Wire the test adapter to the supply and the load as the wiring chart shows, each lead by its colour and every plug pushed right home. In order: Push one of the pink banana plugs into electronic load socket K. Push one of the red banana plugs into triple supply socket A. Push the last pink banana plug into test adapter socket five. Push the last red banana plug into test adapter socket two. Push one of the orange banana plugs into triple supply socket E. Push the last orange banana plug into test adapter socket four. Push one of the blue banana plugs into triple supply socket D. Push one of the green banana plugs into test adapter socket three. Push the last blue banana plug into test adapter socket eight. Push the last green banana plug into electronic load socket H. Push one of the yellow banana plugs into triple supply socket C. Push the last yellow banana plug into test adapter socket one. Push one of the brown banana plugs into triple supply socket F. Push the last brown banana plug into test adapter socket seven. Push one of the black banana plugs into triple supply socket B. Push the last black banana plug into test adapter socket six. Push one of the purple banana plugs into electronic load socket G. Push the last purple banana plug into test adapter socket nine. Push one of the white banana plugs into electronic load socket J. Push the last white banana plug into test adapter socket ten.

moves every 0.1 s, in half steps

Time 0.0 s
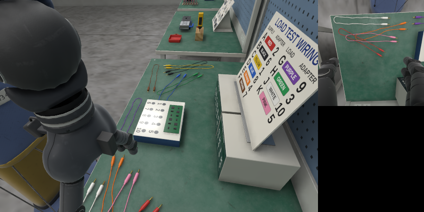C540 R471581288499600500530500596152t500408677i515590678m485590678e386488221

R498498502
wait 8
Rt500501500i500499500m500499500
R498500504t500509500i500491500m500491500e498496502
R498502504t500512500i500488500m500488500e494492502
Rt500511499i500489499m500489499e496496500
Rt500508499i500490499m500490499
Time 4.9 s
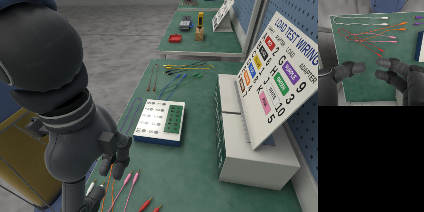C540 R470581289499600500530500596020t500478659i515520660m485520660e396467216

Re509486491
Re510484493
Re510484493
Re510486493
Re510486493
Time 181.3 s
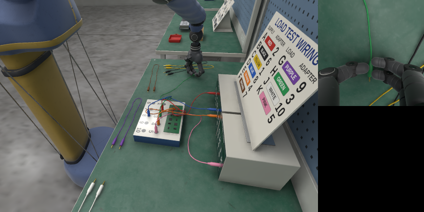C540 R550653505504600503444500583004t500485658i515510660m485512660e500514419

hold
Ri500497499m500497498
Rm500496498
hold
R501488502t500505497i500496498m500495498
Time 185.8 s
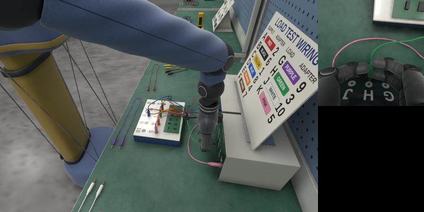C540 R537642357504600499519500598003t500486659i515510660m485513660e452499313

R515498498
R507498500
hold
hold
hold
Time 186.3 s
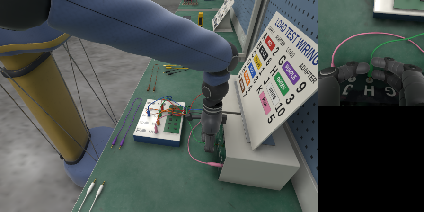C540 R539642357504600499520500598003t500485659i515510661m485512660e453500315

R501496502
R505496501
R509496499
R512496500
R512496500e514498513
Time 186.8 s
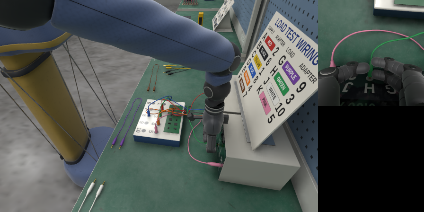C540 R541642356504600499520500598003t500485659i515510661m485512660e454500315

R512496500
R514496501
R516496500
R516496500
R518494499
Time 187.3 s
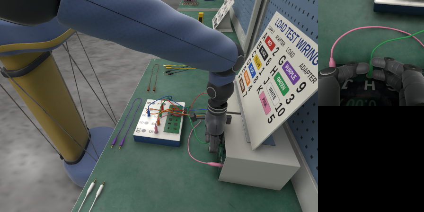C540 R543642356504600499520500598003t500485659i515510661m485512660e456499317

R518494499i500490494m500490495
R499498503
R499496503
hold
hold
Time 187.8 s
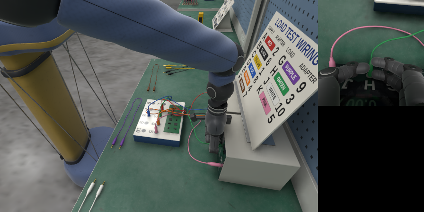C540 R543643356505600499519500598003t500485659i515510661m485512660e455499317

hold
hold
R498496501
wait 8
Rt500506497i500495498m500495498
Rt500499500i500501500m500500501
Rt500498500i500502500m500502500
Rt500497500i500503500m500503500
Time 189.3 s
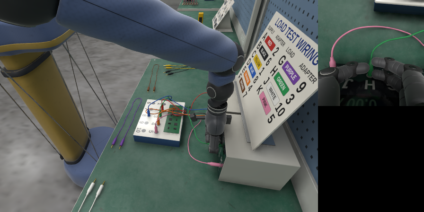C540 R543642356505600499519500598005t500485659i515511661m485513661e455499316

Rt500496500i500504500m500505500
Rt500496500i500508500m500507500
hold
Rm500505500
Ri500501500
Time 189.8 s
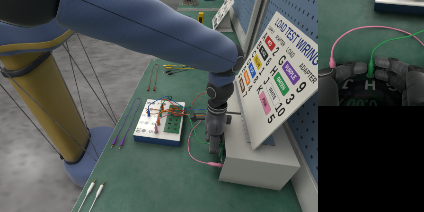C540 R543642356505600499519500598017t500480659i515519661m485520660e455499316

Ri500500499m500502499
hold
Rm500500499
Rm500499500
hold
Rm500499501
Rm500499501
R497490502t500498499i500502500m500501500
R499468503t500498500m500501500
R498442504
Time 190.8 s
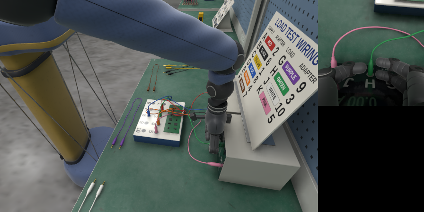C540 R543640356505600499519500598020t500478658i515520660m485521660e454498316

R487414505501500502500m500499500
R476394510501498502500
R468384521499492503500e478444483
R465388539500480504500e488446491
R468410572500462504500e507456508
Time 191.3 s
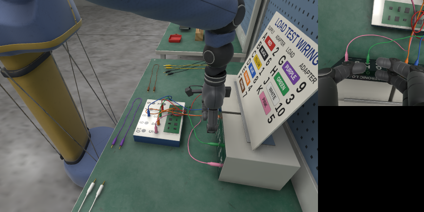C540 R537613360504600500512500599020t500478659i515520660m485521660e448485310

R472440600499448503500e524466521
R475470619499440503500e542480536
R474490626499438503500e552490546
R471498628499440503500e555496551
R470496627499440503500e553494550
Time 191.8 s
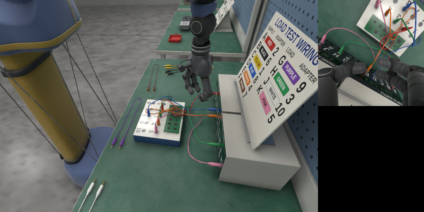C540 R530606391503600501460501592020t500478659i515520660m485520660e458479319

R470496627501440502500e554494556
R472496626501440502500e558496563
R472498626501440502500e557498566
R473500627500440500500e559494577
R472504626500442500500
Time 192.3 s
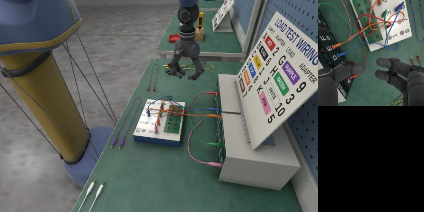C540 R523606425501600501416500555020t500478659i515520660m485520660e474476338

R472502626500442500500
R472508626498440501500
R472514623498440501500e556504599
R472518623500440500500e551504602
R472522623500440500500e546510603
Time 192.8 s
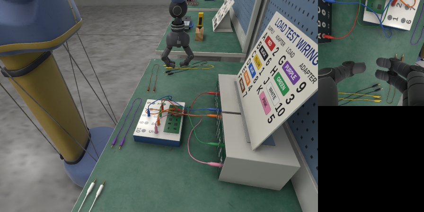C540 R516609458500600500400500501020t500478659i515520660m485520660e490476365

R472528623500440500500e542518607
R471530621500442500500e537518611
R473530620500442500500e532518614
R474528622502440499500e527514617
R474530622502440499500
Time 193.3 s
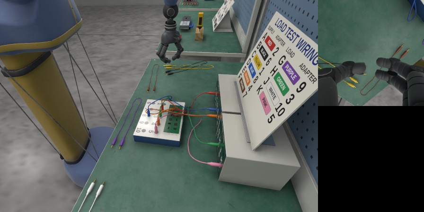C540 R509618491499600500415499447020t500478659i515520660m485520660e500480398

R471532621502440499500
R470532619501442497500
R473528620501442497500
R474528615499444498500e498510619
R475526603500450500500e492512609
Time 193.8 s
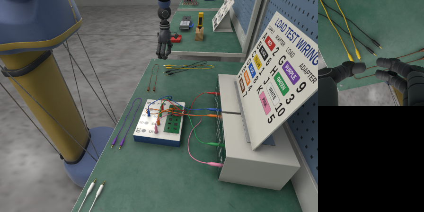C540 R502627523500600499456499410020t500478659i515520660m485520660e501484432

R481520578502462499500e491510579
R488512551502474499500
R495500524
R496500505502498499500
hold
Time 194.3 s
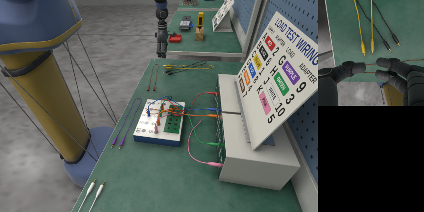C540 R500630536500600500476500403020t500478659i515520660m485520660e500485445

hold
R498498501
hold
R506508506497496502500
R517526513493488504500
